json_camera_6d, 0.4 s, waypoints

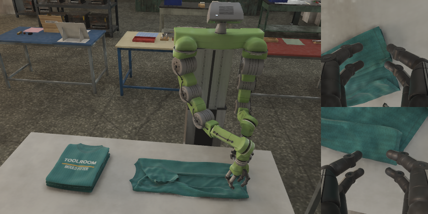R 404 409 1417, -2 86 51, 95 -14 27, 41, tips 18 -28 147, 18 28 146, -18 28 146, -18 -29 146. L 482 307 1587, -2 86 51, 86 27 -42, 40, tips 18 28 147, 18 -28 147, -18 -28 146, -18 28 147. Base. Camera 1160, 1 -86 -51
{"right": {"position": [0.404, 0.409, 1.417], "rotation": [-0.302, -0.493, 0.816, 0.953, -0.139, 0.269], "gripper": 0.041, "thumb": [0.018, -0.028, 0.147], "index": [0.018, 0.028, 0.146], "middle": [-0.018, 0.028, 0.146], "ring": [-0.018, -0.029, 0.146]}, "left": {"position": [0.482, 0.307, 1.587], "rotation": [0.503, -0.435, 0.747, 0.864, 0.272, -0.423], "gripper": 0.040, "thumb": [0.018, 0.028, 0.147], "index": [0.018, -0.028, 0.147], "middle": [-0.018, -0.028, 0.146], "ring": [-0.018, 0.028, 0.147]}, "base": [0.000, 0.000, 0.000]}

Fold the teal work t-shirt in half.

{"right": {"position": [0.468, 0.440, 1.431], "rotation": [0.109, -0.508, 0.854, 0.994, 0.071, -0.084], "gripper": 0.040, "thumb": [0.019, -0.029, 0.147], "index": [0.018, 0.029, 0.146], "middle": [-0.018, 0.029, 0.146], "ring": [-0.018, -0.029, 0.146]}, "left": {"position": [0.495, 0.334, 1.608], "rotation": [0.107, -0.511, 0.853, 0.994, 0.071, -0.083], "gripper": 0.040, "thumb": [0.018, 0.028, 0.147], "index": [0.018, -0.028, 0.147], "middle": [-0.018, -0.028, 0.147], "ring": [-0.018, 0.028, 0.146]}, "base": [0.000, 0.000, 0.000]}
